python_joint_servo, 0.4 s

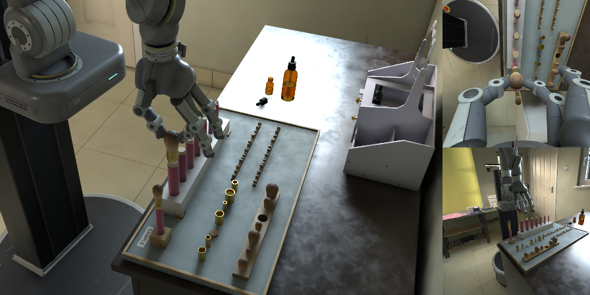R joints -2 -1 -9 133 -12 52 -32, 425 -37 232, 6 2 -100, 98 17 7, 24, tips 0 -24 175, 30 93 177, 0 23 178, -30 93 177. Torso joints 718. Base. Camera 893 -697 865, -36 68 -64, 87 49 3
arm.servo_j([-0.030, -0.022, -0.154, 2.323, -0.201, 0.911, -0.565])
arm.gripper.move(0.024)
arm.move_thumb(0.000, -0.024, 0.175)
arm.move_index(0.030, 0.093, 0.177)
arm.move_middle(0.000, 0.023, 0.178)
arm.move_ring(-0.030, 0.093, 0.177)
torso.move(0.718)
base.move(0.000, 0.000, 0.000)

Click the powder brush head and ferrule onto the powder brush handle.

arm.servo_j([-0.032, -0.006, -0.153, 2.332, -0.192, 0.878, -0.552])
arm.gripper.move(0.009)
arm.move_thumb(0.000, -0.005, 0.167)
arm.move_middle(0.000, -0.007, 0.164)
arm.move_ring(-0.030, 0.094, 0.176)
